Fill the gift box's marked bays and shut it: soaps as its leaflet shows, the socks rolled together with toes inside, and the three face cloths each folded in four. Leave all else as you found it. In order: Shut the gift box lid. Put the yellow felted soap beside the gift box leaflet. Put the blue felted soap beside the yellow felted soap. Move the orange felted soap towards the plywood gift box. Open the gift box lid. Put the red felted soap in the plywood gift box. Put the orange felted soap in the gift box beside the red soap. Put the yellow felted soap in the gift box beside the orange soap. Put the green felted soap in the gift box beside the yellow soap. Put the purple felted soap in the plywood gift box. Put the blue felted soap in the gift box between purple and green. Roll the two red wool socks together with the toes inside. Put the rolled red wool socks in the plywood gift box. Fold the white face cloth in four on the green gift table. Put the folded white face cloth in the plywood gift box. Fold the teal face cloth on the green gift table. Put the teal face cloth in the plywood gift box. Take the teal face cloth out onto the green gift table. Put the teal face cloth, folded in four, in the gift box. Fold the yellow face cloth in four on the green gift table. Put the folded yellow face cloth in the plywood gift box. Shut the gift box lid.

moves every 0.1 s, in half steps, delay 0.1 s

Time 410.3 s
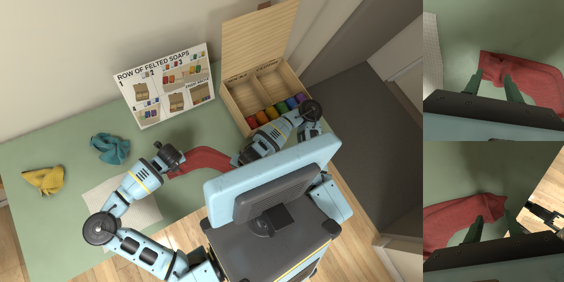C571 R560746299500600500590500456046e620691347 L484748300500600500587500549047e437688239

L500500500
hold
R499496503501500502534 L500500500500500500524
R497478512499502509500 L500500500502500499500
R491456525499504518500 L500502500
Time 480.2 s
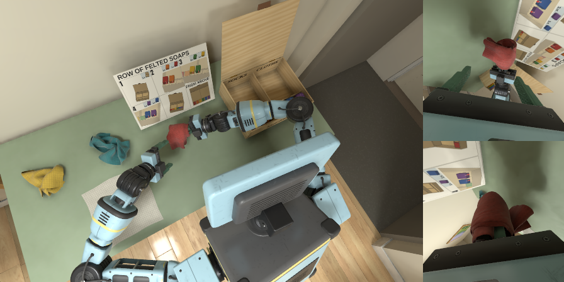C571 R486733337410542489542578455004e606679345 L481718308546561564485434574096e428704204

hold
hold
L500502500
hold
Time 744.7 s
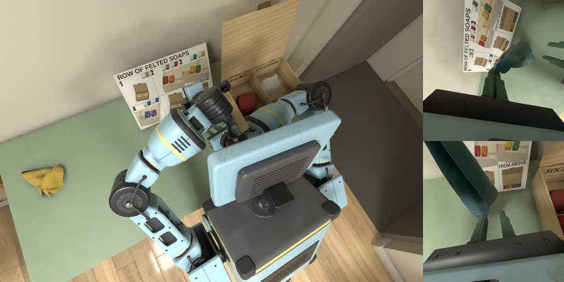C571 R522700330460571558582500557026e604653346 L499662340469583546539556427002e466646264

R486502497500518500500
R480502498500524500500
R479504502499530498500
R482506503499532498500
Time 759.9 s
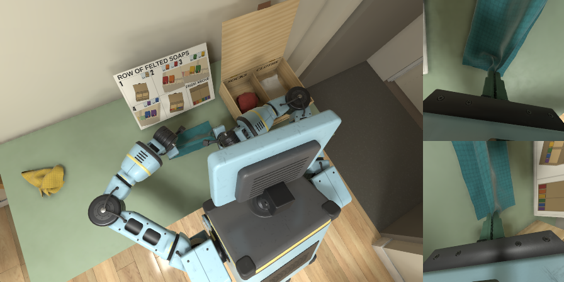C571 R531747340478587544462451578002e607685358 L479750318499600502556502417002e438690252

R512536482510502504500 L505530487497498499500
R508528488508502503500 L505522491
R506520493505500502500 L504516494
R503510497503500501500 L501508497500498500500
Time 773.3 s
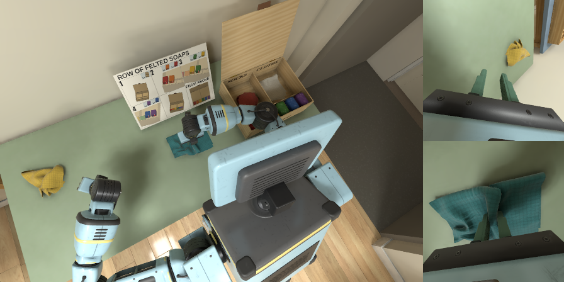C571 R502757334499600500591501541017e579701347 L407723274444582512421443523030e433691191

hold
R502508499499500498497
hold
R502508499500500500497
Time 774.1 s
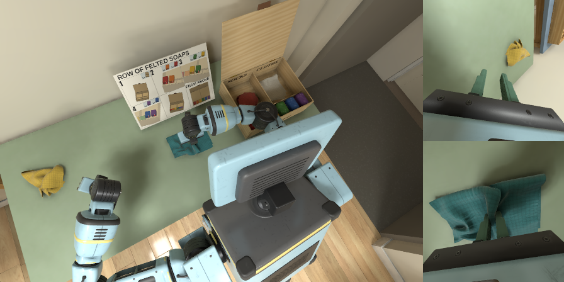C571 R502757334499600500591500541011e579701347 L407723274444582512421443523030e433691191

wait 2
R500504500500500500496
R500502500
R500500500
R500498500e498490501
R500490500
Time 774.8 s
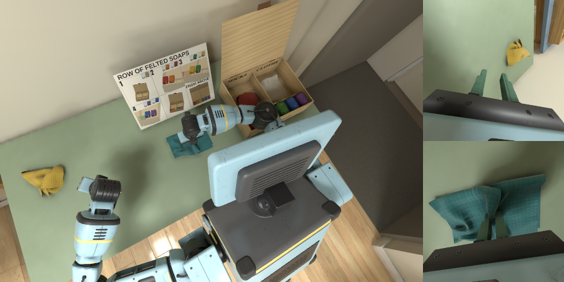C571 R502757334500600500591500541010e578701347 L407723274444582512421443523030e433691191

R500480500
R503470501
R501462502
R498452501
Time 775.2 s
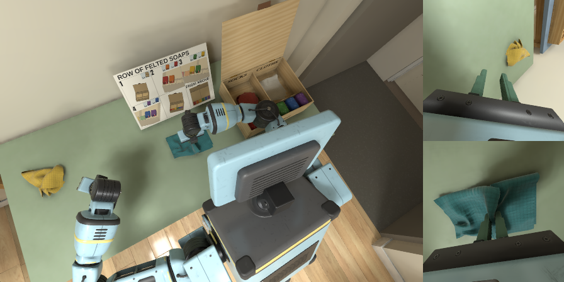C571 R503752334500600500591500541010e579698347 L407723274444582512421443523030e433691191

R500444500
R500436500
R500434500
R500432500e498456494
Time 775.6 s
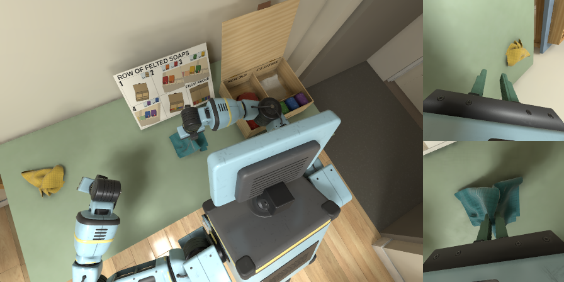C571 R502739334500600500591500541010e579692347 L407723274444582512421443523030e433691191

R500430500
R498428501
R498430501
R500434500
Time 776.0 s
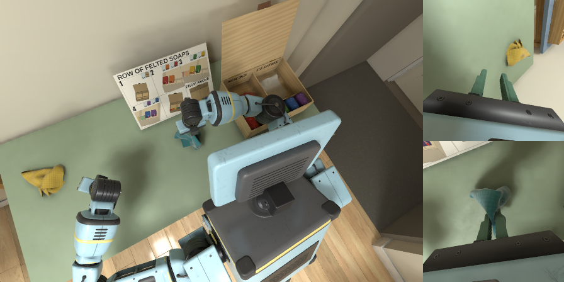C571 R502725334500600500591500541010e578683346 L407723274444582512421443523030e433691191

R500438500
R500446500
R500454500
R498464501e497468488
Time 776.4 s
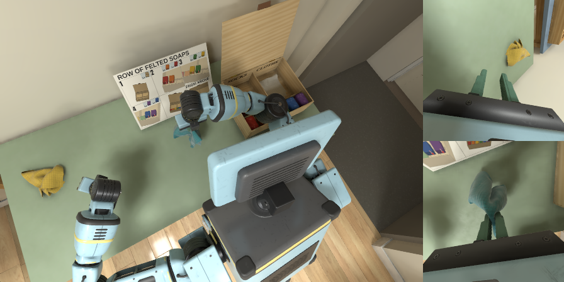C571 R503710334500600500591500541010e577676343 L407723274444582512421443523030e433691191

R500474500e501472491
R500486500e500486496
hold
hold
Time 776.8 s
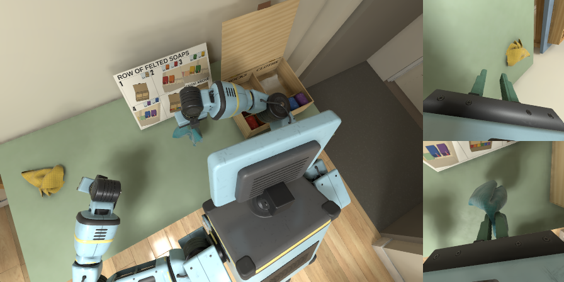C571 R502705334500600500591500541010e577671342 L407723274444582512421443523030e433691191

hold
hold
hold
hold
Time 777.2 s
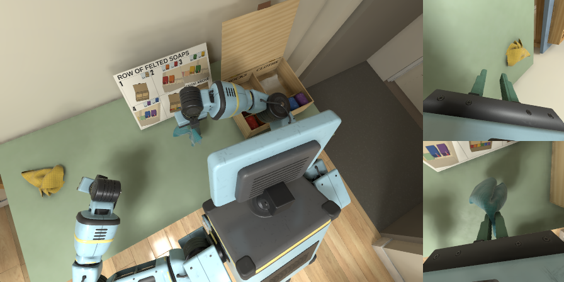C571 R502705334500600500591500541010e576671342 L407723274444582512421443523030e433691191

hold
hold
hold
hold
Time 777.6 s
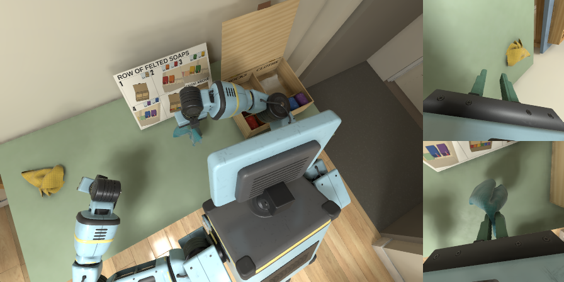C571 R502705334500600500591500541010e576671342 L407723274444582512421443523030e433691191

hold
hold
hold
hold
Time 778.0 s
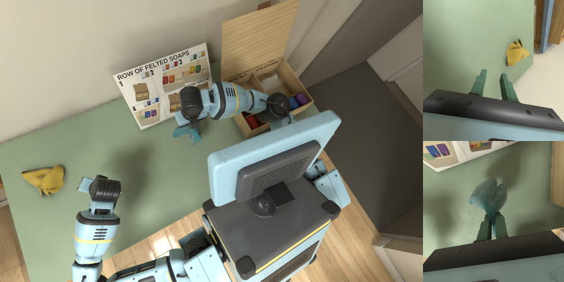C571 R502705334500600500591500541010e576671342 L407723274444582512421443523030e433691191

hold
hold
hold
hold
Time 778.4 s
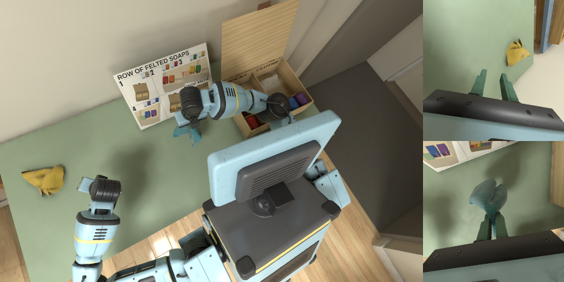C571 R502705334500600500591500541010e576671342 L407723274444582512421443523030e433691191

hold
hold
R516496513499500498500e516488506
R534490525498500496500e531476513
R550482536498500496500e543480521
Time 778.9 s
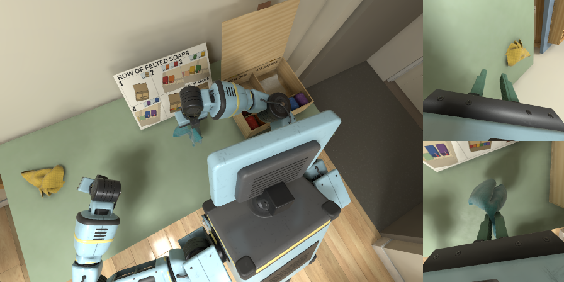C571 R504705335501600500591499541010e578670342 L407724274444582512421443523030e433691191

R559480542500500494500e550478520
R564482545499500492500e551474518
R564482545497498493500e552484520
R562484545497498493500e548486517
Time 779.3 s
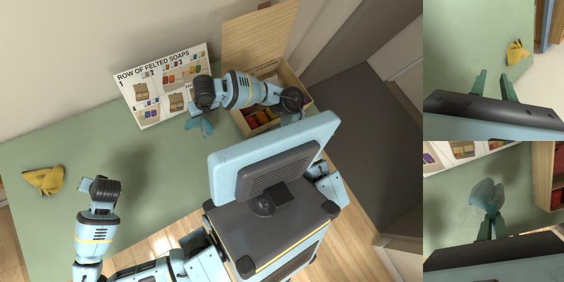C571 R514702342504600499591497542010e589665346 L407724274444582512421443523030e433691191

R563488547499500492500e552478511
R563490547499500492500e550484511
R562490545498498494500e545494514
R563492547498498494500e547498513
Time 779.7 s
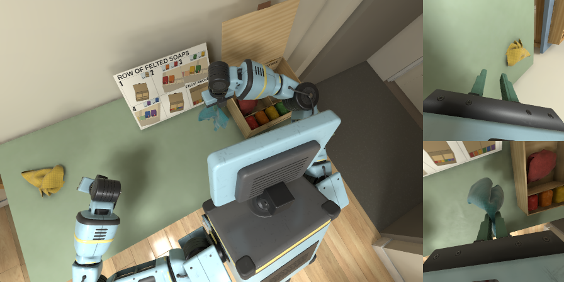C571 R529699352509600498590492542010e600661349 L407723274444582512421443523030e433691191

R563492547500498494500e547494508
R563492547500498494500e545484503
R563494547498500494500e543490504
R561494548498500494500
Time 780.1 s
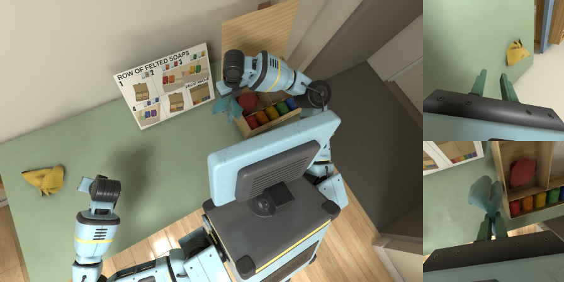C571 R545697364514599496589489544010e611660351 L407723274444582512421443523030e433691191

R562496550497498493500
R561496548498498494500
R563496547500498494500e536500502
R563496547500498494500e533490497
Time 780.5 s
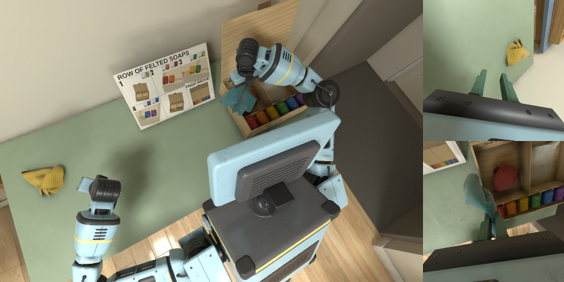C571 R559696374518598494588486545010e619661353 L407723274444582512421443523030e433691191

R563498547500500494500e531488496
R563500547500500494500e528496499
R563500547498500494500e524502501
R564500549498500494500e521498498
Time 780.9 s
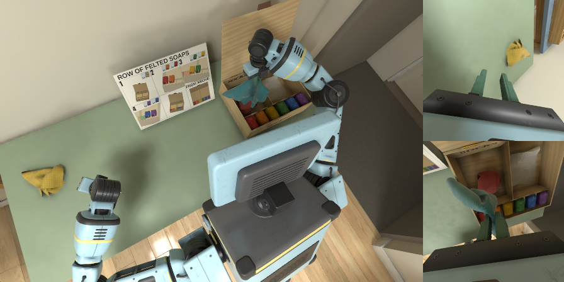C571 R573695385523597493587483546010e626659352 L407723274444582512421443523030e433691191

R563500547500500494500e516494497
R563502547500502494497e513496499
R563502547500502494497e512496497
R563502547500500494497e506498500
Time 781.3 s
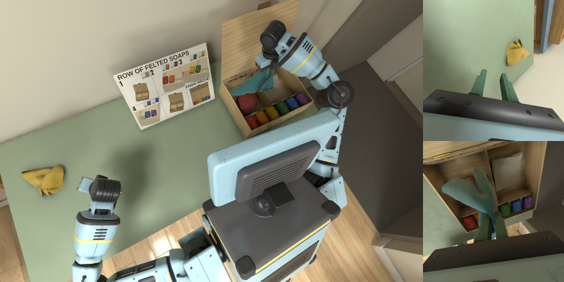C571 R588695395527596491587480545009e631659351 L407723274444582512421443523030e433691191

R563504547500500494497e502502504
R561506548498500494497e500510504
R561506548498500496497e498510505
R561512546501500497497
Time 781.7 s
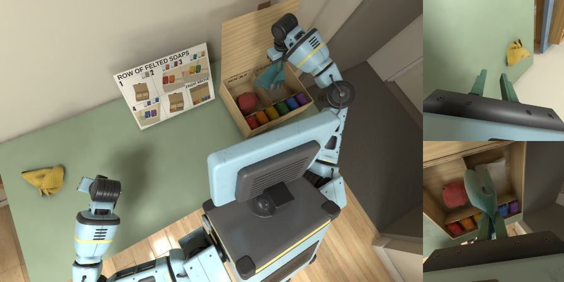C571 R602696405531595490586477546009e632660352 L407723274444582512421443523030e433691191

R561516546501500497497
R561520546499500498497
R555522544502500499497
R543518534502500499497
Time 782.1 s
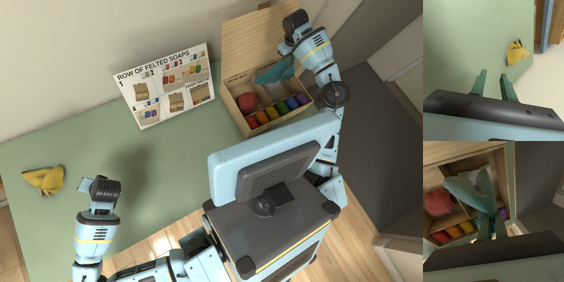C571 R614699414532594489586476545009e631664354 L407723274444582512421443523030e433691191

R531512522500500500497
R515506511500500500497
R504502505502500499497
R498500501502500499497
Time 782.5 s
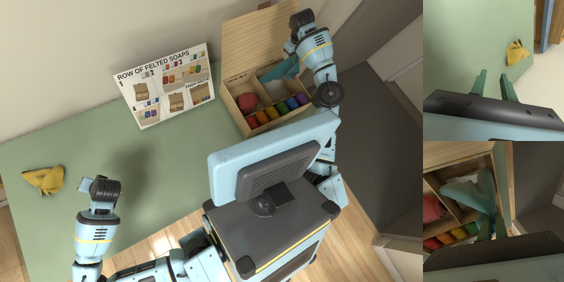C571 R623703421532594489586476545009e629667355 L407723274444582512421443523030e433691191

R500500500500500500497
R500500500500498500497
R500500500500500500497
R500498500500500500497
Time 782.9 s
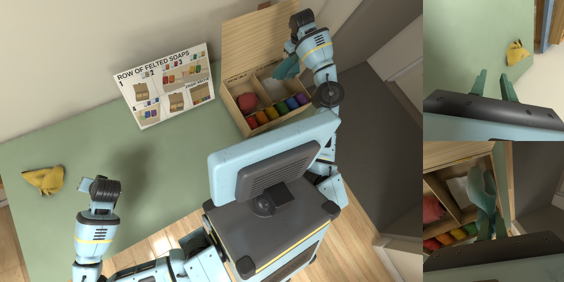C571 R623703421532594490586476546009e629667355 L407723274444582512421443523030e433691191

R498500501500500500497
R498500501500500500497
R500500500500500500497
R502500499500500500497
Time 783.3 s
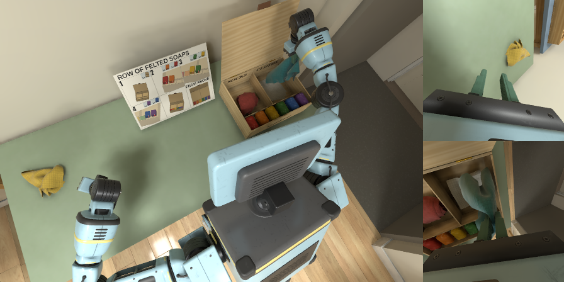C571 R623703421532594490586476545009e629667355 L407723274444582512421443523030e433691191

hold
R500500500500500500497
hold
hold
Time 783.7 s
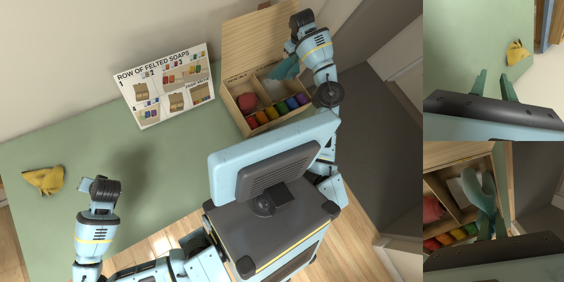C571 R623703421532594490586476545009e629667355 L407723274444582512421443523030e433691191

R500500500500500500497
R500500500500500500497
R500500500500500500497
hold
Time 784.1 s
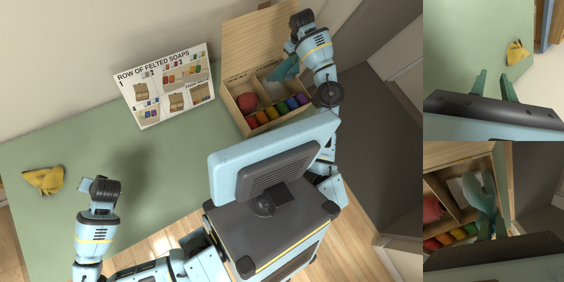C571 R623703421532594490586476545009e629667355 L407723274444582512421443523030e433691191

R500500500500500500497
hold
hold
hold
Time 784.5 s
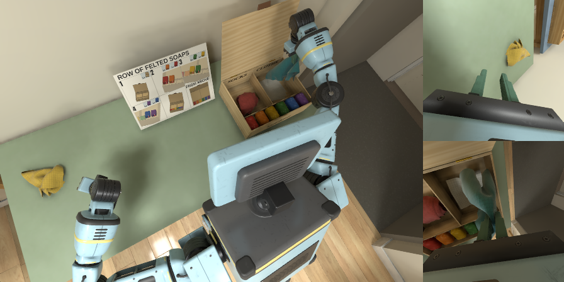C571 R623703421532594490586476545009e629667355 L407723274444582512421443523030e433691191

hold
R500500500500500500497
R500500500500500500497
R500500500500500500497
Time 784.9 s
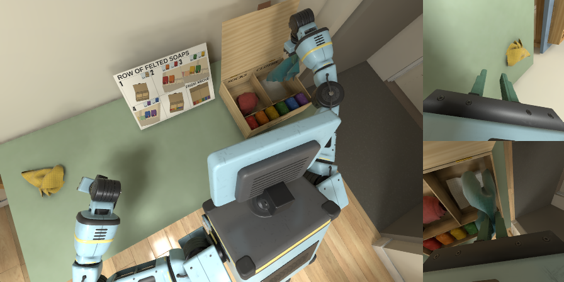C571 R623703421532594490586476545009e629667355 L407723274444582512421443523030e433691191

hold
hold
hold
hold
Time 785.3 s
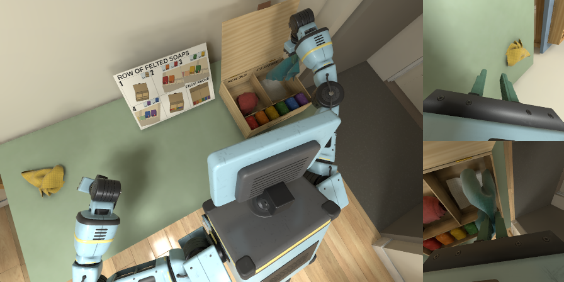C571 R623703421532594490586476545009e629667355 L407723274444582512421443523030e433691191

hold
R500500500500500500497
R500500500500500500497
R500500500500500500497
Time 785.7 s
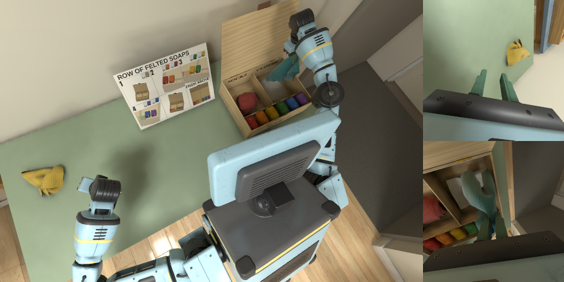C571 R623703421532594490586476545009e629667355 L407723274444582512421443523030e433691191

R500500500500500500497
hold
hold
hold
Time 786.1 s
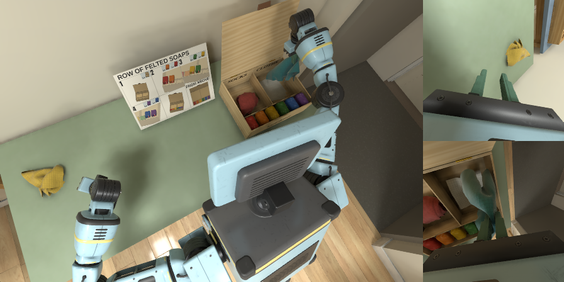C571 R623703421532594490586476545009e629667355 L407723274444582512421443523030e433691191

hold
hold
R500500500500500500497
R500500500500500500497
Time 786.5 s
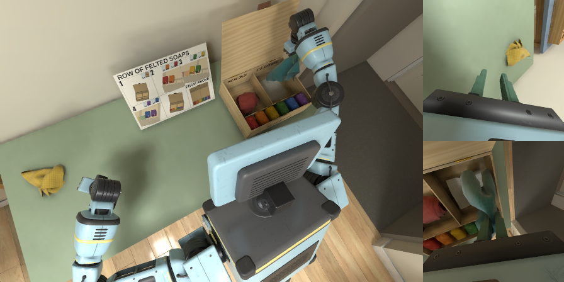C571 R623703421532594490586476545009e629667355 L407723274444582512421443523030e433691191

R499500498500500500497
R499500498500500500497
R500500500500500500497
R501500502500500500497
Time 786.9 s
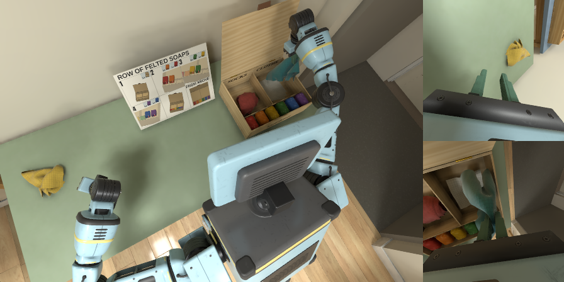C571 R623703421532594490586476545009e630667355 L407723274444582512421443523030e433691191

hold
hold
hold
R499500498500500500497
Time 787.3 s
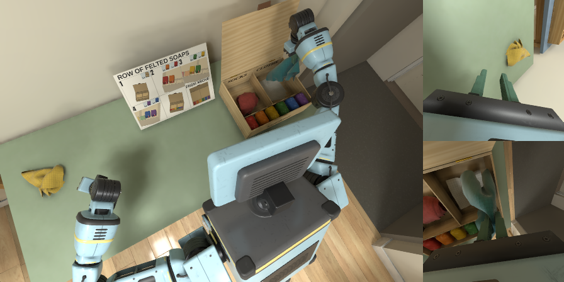C571 R623703421532594490586476545009e629667355 L407723274444582512421443523030e433691191

R499500498500500500497
R500498500500500500497
R500498500500500500497
R500500500
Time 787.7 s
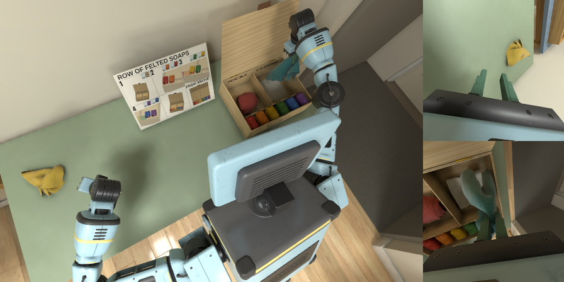C571 R623703421532594490586476545009e630667355 L407723274444582512421443523030e433691191

R500500500500500500497
R500500500500500500497
hold
R498500501500500500497
R487498490502496504497
R471494477500492506497
R457488466502488510500
